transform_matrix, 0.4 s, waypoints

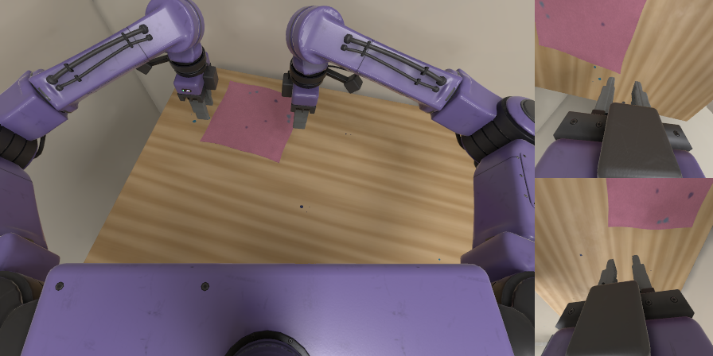R 483 -76 168, -1 -1 -100, 99 -12 -1, 30. L 511 152 168, 0 0 -100, -99 12 1, 33. Base. Head 0 66. Camera 109 0 656, 41 0 -91, 0 -100 0
right matrix: 0.118 0.993 -0.006 0.483 0.993 -0.118 -0.007 -0.076 -0.007 -0.005 -1.000 0.168; gripper: 0.030
left matrix: -0.116 -0.993 -0.005 0.511 -0.993 0.116 0.002 0.152 -0.002 0.005 -1.000 0.168; gripper: 0.033
base: 0.000 0.000 0.000
head: 0.002 1.153

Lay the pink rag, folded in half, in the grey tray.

right matrix: 0.260 0.966 0.003 0.570 0.966 -0.260 -0.005 -0.030 -0.004 0.004 -1.000 0.104
left matrix: -0.262 -0.965 0.003 0.609 -0.965 0.262 -0.002 0.122 0.001 -0.004 -1.000 0.104
base: 0.000 0.000 -0.001
head: 0.002 1.151
